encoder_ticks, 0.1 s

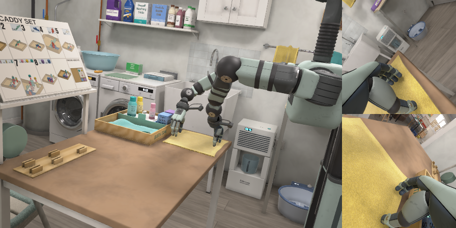R joints 95 10 5 50 -40 -37 -64, 593 -135 27, 0 0 -100, 16 99 0, 55, tips 12 5 105, 20 73 106, 5 73 105, -8 34 56. L joints 97 1 50 90 13 -11 -94, 393 -113 25, -1 0 -100, 17 99 0, 55, tips 12 -5 104, 18 -73 105, 3 -73 105, -10 -74 102. Torso joints 750. Base. Camera 295 1237 480, 23 -94 -25, -95 -27 12
3125,2160,2108,2618,1594,1629,1325,55,12,5,105,20,73,106,5,73,105,-8,34,56,3146,2056,2620,3074,2200,1919,975,55,12,-5,104,18,-73,105,3,-73,105,-10,-74,102,750,0,0,2048

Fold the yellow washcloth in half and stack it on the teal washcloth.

3112,2159,2111,2606,1596,1629,1324,55,12,5,105,20,73,106,5,73,105,-9,34,56,3137,2053,2614,3066,2195,1921,971,55,12,-5,104,18,-73,105,3,-73,105,-10,-74,102,750,0,0,2048
